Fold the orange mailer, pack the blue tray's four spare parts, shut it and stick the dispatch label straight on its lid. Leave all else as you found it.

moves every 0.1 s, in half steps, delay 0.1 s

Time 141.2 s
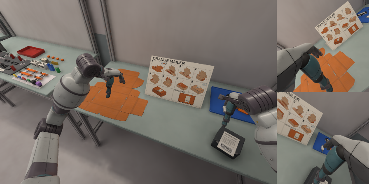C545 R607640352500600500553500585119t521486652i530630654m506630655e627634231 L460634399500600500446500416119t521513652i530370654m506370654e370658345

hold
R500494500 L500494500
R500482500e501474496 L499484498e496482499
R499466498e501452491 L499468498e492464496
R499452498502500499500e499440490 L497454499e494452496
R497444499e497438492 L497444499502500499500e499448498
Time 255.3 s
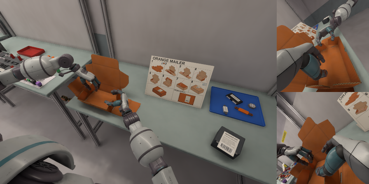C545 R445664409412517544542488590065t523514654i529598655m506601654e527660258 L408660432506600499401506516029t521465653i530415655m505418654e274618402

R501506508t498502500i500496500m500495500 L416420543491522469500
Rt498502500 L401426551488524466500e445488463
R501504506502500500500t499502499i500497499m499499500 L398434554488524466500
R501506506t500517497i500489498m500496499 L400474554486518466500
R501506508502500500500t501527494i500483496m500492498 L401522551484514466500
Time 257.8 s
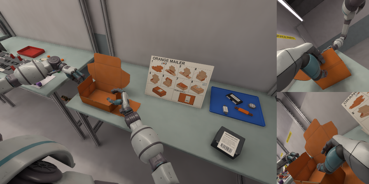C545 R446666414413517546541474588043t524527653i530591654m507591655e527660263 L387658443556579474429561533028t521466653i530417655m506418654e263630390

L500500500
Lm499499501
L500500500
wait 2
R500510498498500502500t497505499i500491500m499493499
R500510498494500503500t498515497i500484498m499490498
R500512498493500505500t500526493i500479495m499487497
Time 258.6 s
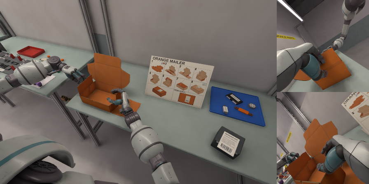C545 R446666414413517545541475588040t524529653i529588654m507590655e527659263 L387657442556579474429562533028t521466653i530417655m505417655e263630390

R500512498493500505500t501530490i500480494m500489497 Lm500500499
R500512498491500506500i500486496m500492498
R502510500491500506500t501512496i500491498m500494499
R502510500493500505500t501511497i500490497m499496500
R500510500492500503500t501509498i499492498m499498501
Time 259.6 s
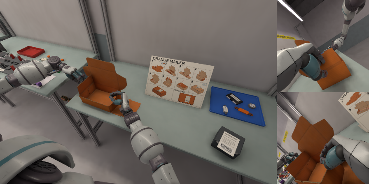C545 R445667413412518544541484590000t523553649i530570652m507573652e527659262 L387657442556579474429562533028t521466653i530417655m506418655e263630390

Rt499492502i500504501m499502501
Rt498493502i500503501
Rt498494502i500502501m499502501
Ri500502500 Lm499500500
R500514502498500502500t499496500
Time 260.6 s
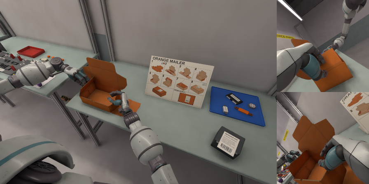C545 R445667413413520545541480589014t525542652i529577655m507576654e527660261 L393660440555580474428560534027t521466653i530419655m505418655e265632391

R500516502501500504500t497497501 L534532488522500547500i500498500e516454534
L519530493525500551500e518450535
L515536495525500552500
L512538498523498553500t500498500
L506546501519498541500m501499501
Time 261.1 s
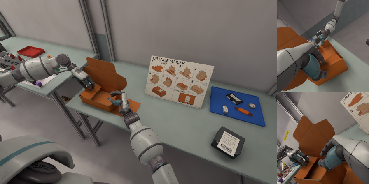C545 R445667413413520545541479589014t525542653i529577655m507576654e527660262 L398668438517598492411518542030t521468653i530417655m505418654e271623399

L498558502513500526500t500497500
L492550503
L495526505501500504500i500501500m500501500
L499506504t500500499
R500514502 Lt500501500
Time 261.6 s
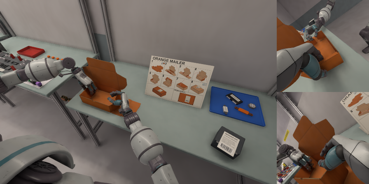C545 R445667413413520545541479589015t524541653i529577655m507576654e527660261 L397677438500600500409500542028t521465653i530417655m506417655e276622402

Lm500502499
hold
Li500502500
hold
L501504504t500497500i500501500m499500500
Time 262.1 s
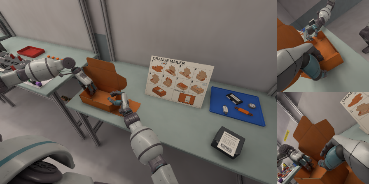C545 R445667413413520545541479589015t524541653i529577655m507576654e526660261 L397677438500600500409500542028t521466653i530418655m506418654e276622402

L499506508t500495500i500500499
L496508511t500495500i500500499
L496508513t500495500
L496508513t500496500i500499500
L496508513t500496500i500498501
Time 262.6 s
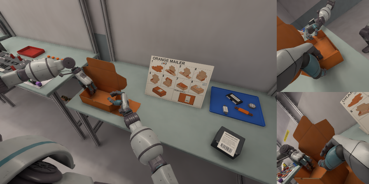C545 R445667413413520545541479589015t524541653i529577655m507576654e527660261 L397678440500600500409500542023t521460653i530417654m505417655e276622402

L496508511t500496500
Lt500496500m501501500
L501504504t500496500
Lt500496500m500501500
Lt500496500
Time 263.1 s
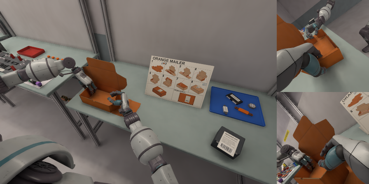C545 R445667413413520545541479589015t524541653i529577655m507576654e527660261 L396679441500600500409500543018t522454653i530415655m506416655e276622402

Lt500498500
Lt500493497i500508498m500504499
Lt502481492i499516496m500508497
L500504502500498500500t504470486i499522493m501512496
Lt504471486
Lt504473488
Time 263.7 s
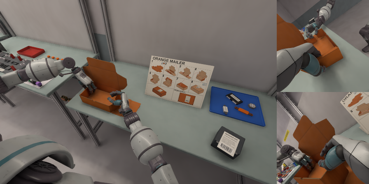C545 R445667413413520545541479589015t524541653i529577655m507576654e527660262 L395679442500600500409500542004t522448651i529424653m506422653e276622402

hold
hold
hold
L506500499t502483493i500510497m500504499e503492504
L508498499t500496499i500502500m500501500
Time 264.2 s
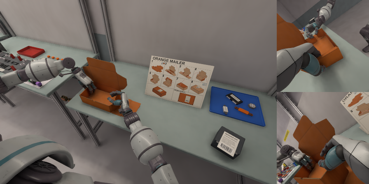C545 R445667413413520545541479589015t524541653i529577655m507576654e527660262 L395680442500600500409500542004t522447651i529424653m506422653e276622402

Lt500501500i500499500m500499500
hold
Lt500499499i500499500m500499500
L502494502t500498499i500499500m500499500
L502466502t501500499i500497500m500496500
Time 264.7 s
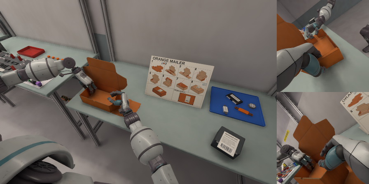C545 R445667413413520545541479589015t524541653i529577655m507576654e527660261 L396679441500600500409500542011t521452652i529421654m506421653e276621403

L502432502t501508499i500492500m500492500
L502414502t500515500i500491500m500492500
L496420503t500514501i500492501m500493501
L481450507t500506501i500498501e486474500
L467486510t500502501i500503501
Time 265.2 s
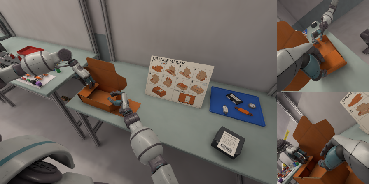C545 R445667413413520545541479589016t524541653i529577655m507577654e527660261 L396661441500600500409500542035t521466652i529410654m506410654e275616404

L473514509i500505500
L489530504i500506500
L500538502t500496499i500503499m500502499
L501540504t501486497i500507498m500505499
L499540504t502477493i500512496m500508498
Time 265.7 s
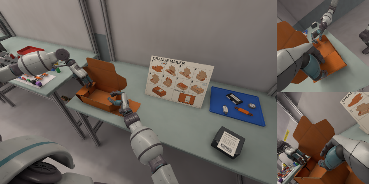C545 R445667412413520545541479589016t524541653i529577655m507577654e527660262 L392663442502600500409502542030t521464653i529418653m506411654e272615402

L495538505t503475491i500515496m500508498
Lt502484494m500506499
Lt500497500i500504501m500502502
Lt498523507i500488505m499499504
L495530505i500485505m499497504
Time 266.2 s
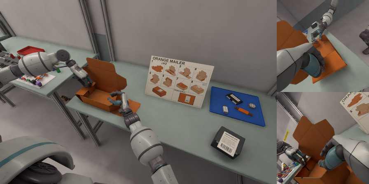C545 R445667412413519545541479589016t524541653i529577655m507577654e526660261 L392664442502600500409502542000t523445648i530429650m506421651e272616402

L495538505i501482506m499495505
L495546505i501481506m500495505
L497548505i501479505m500494505
Li501477505m500494505
Li501476505
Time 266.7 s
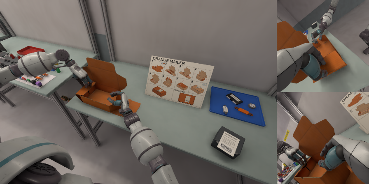C545 R445667412413519545541479589016t524541653i529577655m506578654e527660262 L392664442503600500409503542022t521466653i530427652m506420653e272616402

Li501474505m499493505
Li501472505m499493506
Li501471505
L500548502t500501500i501469505m499492506
L497532505499500508500t500504500i500464503m499488505
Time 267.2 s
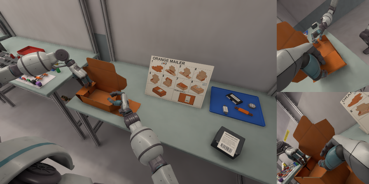C545 R445667412413520545541479589016t524541653i529577655m506578654e527660262 L391664442503600500409503542024t521466653i530424653m506419654e272616402

L491514508499502506500t500508500i500459501m499483504
L491510508496500499500t500507500i500461499m499483503
L493510505494500491500i500471498m500486501e486500490
L493512505491500481500i500490498m500490500
L491516506487500472500i500519501m500492500
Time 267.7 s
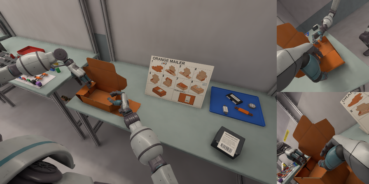C545 R445667413413520545541479589016t524540653i529577655m507577654e526660261 L389663444508600496410509543062t521474653i530381654m505403657e270616401

L487522508481500461500i500526501m500499499
L489524508477500451500i500522500m500503499
L493526507475500448500i500511499m500505498
L499528504475500449500m500506499e501562471
L502528502478500453500m501505499e508560476
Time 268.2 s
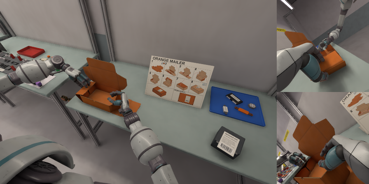C545 R445667413413520545541479589016t524540653i529577655m507576654e526660261 L388667444545587479422550537049t521475653i530409655m505403655e265627393

L506526501481498461500m501505499e516566477
L515514495491500483500m500504499e518550485
L525498492503500508500m500504499e510510500
L532490488513500528500
L536490486517500538500
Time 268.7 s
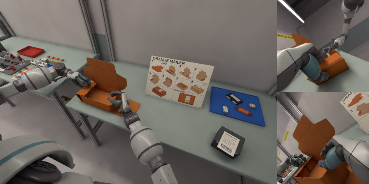C545 R445667413413520545541479589016t524540653i529577655m507576654e526660261 L392669442558577473431564533045t521475653i530409654m506409654e268638389

L538494483520500545500m500500501
L538500483523500549500
L534506488525500551500e528448544
L529512489525500551500e536452545
L523520494522500543500e539466538
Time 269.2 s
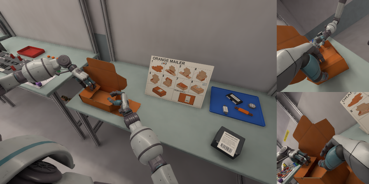C545 R445667413413519545541479589016t524540653i529577655m507576654e526660261 L399669439520597490412523542046t521475653i530409654m506409655e272626398

L518526499516498534500m500500499
L511530502507500519500t500497499
L505528505t500496499
L501526506500500502500t500494499i500501500
Lt500491499i500503500m500502501
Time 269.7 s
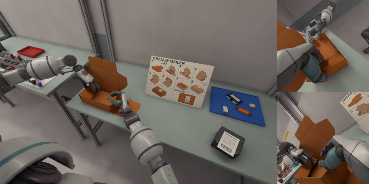C545 R445667412413519545541479589016t524540653i529577655m507577654e526660262 L402673439501600500410501543049t522479653i530409654m506408653e279621404

hold
hold
hold
L494498499492500487500
L487480496485500474500
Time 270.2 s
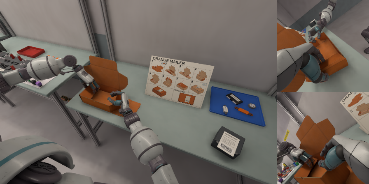C545 R445667412413520545541479589016t524541653i529577655m507577654e527660262 L402673439502600500410501543049t522479653i530410655m506408653e279622404

L486476498482500467500
L488484502482500467500t502492499i500504499m500502500
L490494504482500469500t502492499i500505499m500502500
L491498506487500472500t501491499m500502500
L495502505494500487500t501490499i500503500m500503500e490508490
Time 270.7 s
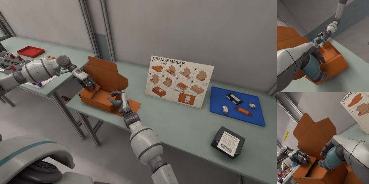C545 R445667413413520545541479589016t524540653i529577655m507577654e527660261 L399668438529595487414532540039t521472653i530414654m506412654e272627398

L502506502501500504500t501490499i500504500
L508508499507500519500t502490498i500506499m500503499
L511514496513500530500t501489498i500507498m500504499
L510522496516500534500t501487498i500507499
L508530499516500534500t501485497m500503500
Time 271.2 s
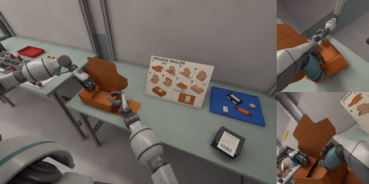C545 R445667413413520545541479589016t524540653i529577655m507577654e526660261 L399671438517598492411519542033t521470653i530418653m506416653e272625399

L504536499513500526500t502483496e521484519
L498548502507500519500t501485496i500503499m500502500
L496546503504500511500t501487497i500504499
hold
L503512504500500502500t501492499i500505500m500502500
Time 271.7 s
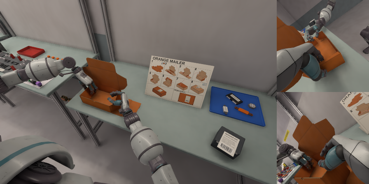C545 R445668413413520545541479589016t524541653i529577655m507578654e527660262 L399677438501600500409501542023t522463651i530421653m506418653e277622403

Lt500492499m500503500
Lt500491498i499506499m500503500
Lt500488497i499507498m500504499
hold
Lt500492498i500502499m500501500
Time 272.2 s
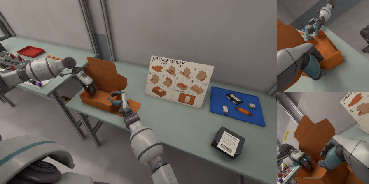C545 R445667413413520545541479589016t524540653i529577655m507577654e527660262 L398677439500600501409499542016t522460652i529425653m506422653e277622403

Lt500496499i500499500m500499501
Lt500499500i501497501m500498501
L504504499t500501501i501497501m500498501
Lt500501501m500498501
Lt500501501i500498501m500498501
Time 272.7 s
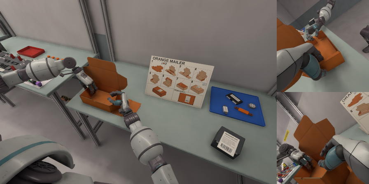C545 R445667413413520545541479589016t524540653i529577655m507577654e527660261 L399677439500600501409500542021t521463653i530422654m506421654e277622403

hold
hold
Li500501500m500501500
hold
L498506502t500495499i500505499m500502500
L495508505t501490497i500507498m500503499
